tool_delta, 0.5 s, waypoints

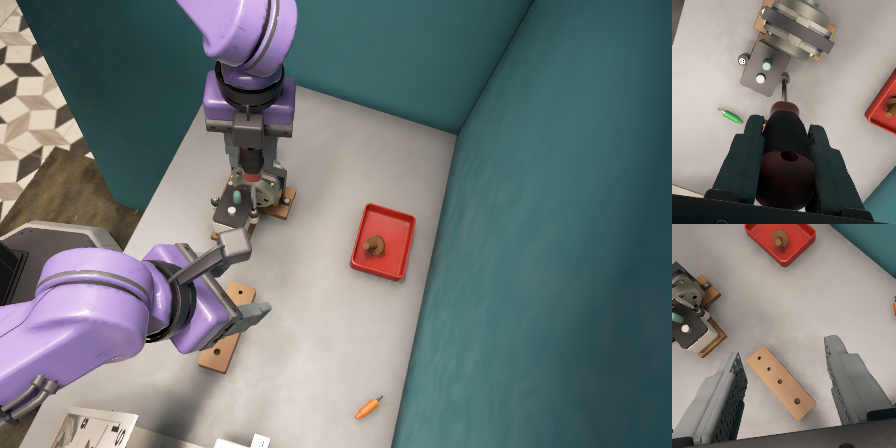R -36 561 198, 45 81 38, 65 0 -76, 60. L -33 557 378, 0 100 0, 100 0 0, 32. Camera 788, 12 88 45, 99 -13 0

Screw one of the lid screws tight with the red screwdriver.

R500500500 L501499496500500549469
